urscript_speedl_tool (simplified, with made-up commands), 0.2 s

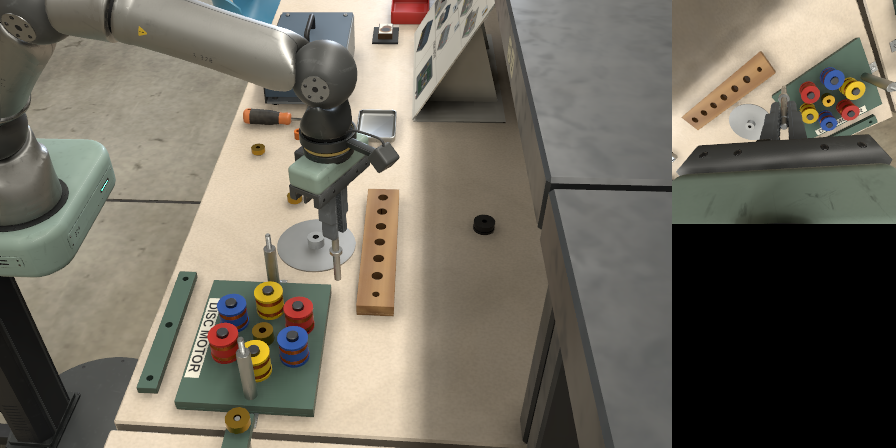R -26 604 727, 1 100 -1, -58 0 -81, 9. Camera 782, -3 64 77, 100 4 0

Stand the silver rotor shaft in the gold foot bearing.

speedl(in_tool([-0.112, 0.184, -0.043, 0.00, 0.05, 0.00]), a=5)
rq_move(255)
